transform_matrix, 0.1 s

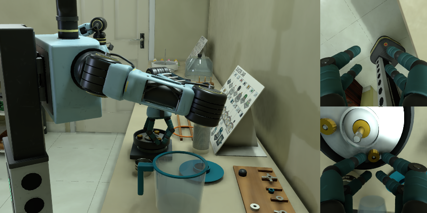R 318 -118 73, -1 -13 -99, 95 -30 3, 23, tips 18 -19 130, 19 20 131, -19 11 131, -19 -11 131. L 289 392 215, 0 0 -100, 47 -88 0, 42, tips 18 29 131, 19 -29 131, -19 -29 131, -19 29 131. Base. Camera -199 -992 521, 48 82 -31, 87 -50 2
right matrix: 0.302 0.953 -0.012 0.318 0.945 -0.302 -0.127 -0.118 -0.125 0.027 -0.992 0.073; gripper: 0.023; thumb: 0.018 -0.019 0.130; index: 0.019 0.020 0.131; middle: -0.019 0.011 0.131; ring: -0.019 -0.011 0.131
left matrix: 0.881 0.473 0.003 0.289 0.473 -0.881 -0.004 0.392 0.001 0.005 -1.000 0.215; gripper: 0.042; thumb: 0.018 0.029 0.131; index: 0.019 -0.029 0.131; middle: -0.019 -0.029 0.131; ring: -0.019 0.029 0.131
base: 0.000 0.000 0.000

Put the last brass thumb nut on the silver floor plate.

right matrix: 0.301 0.954 -0.012 0.318 0.946 -0.300 -0.127 -0.118 -0.125 0.027 -0.992 0.073; gripper: 0.024; thumb: 0.018 -0.019 0.131; index: 0.019 0.019 0.131; middle: -0.019 0.019 0.131; ring: -0.019 -0.019 0.131
left gripper: 0.043; middle: -0.019 -0.030 0.131
